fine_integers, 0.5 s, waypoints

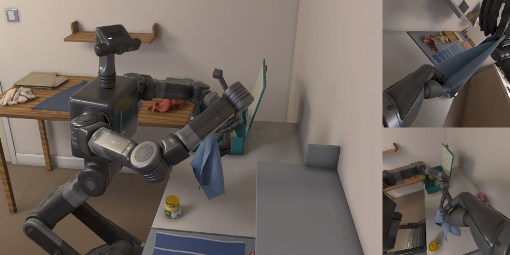R 446 -115 368, -65 20 -73, 45 88 -16, 0, tips 15 50 123, 22 57 127, 4 42 123, -12 47 122, -27 49 109. L 406 -14 199, -71 -65 -28, -71 65 27, 0, tips 15 -45 125, 22 -54 126, 4 -48 126, -13 -47 121, -28 -49 110. Base. Camera 644 -1337 951, -20 88 -44, 98 22 0
44619,-11499,36824,-6268,-23071,-322,0,1509,4996,12268,2156,5690,12716,387,4150,12264,-1202,4709,12185,-2718,4913,10905,40597,-1387,19857,9203,-16233,3161,0,1494,-4461,12508,2203,-5438,12649,393,-4764,12584,-1294,-4748,12141,-2795,-4943,10967,0,0,0

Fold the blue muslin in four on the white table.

44085,-10441,36619,-9376,-22262,-1364,44,2061,8303,10133,1924,2924,11413,561,3605,11914,-1248,4750,12182,-2752,4939,10904,41045,3557,21781,11375,-17047,4725,25,2132,-8827,9986,1870,-2984,11430,514,-3592,11872,-1292,-4786,12165,-2788,-4939,10967,-5,-12,-2
